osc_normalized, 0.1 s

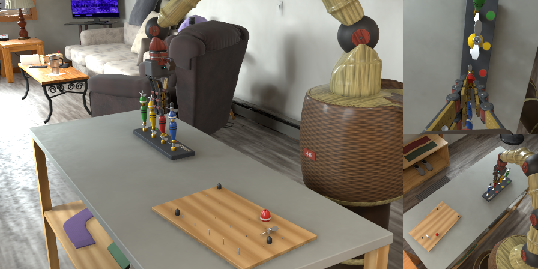R 595 -341 146, 0 0 -100, -97 -24 0, 9. Base. Camera 1149 1339 628, -37 -88 -31, -92 39 -3

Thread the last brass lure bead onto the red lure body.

[-0.001, 0.002, -0.002, 0.000, 0.000, 0.000, 0.67, 0.000, 0.000, 0.000]
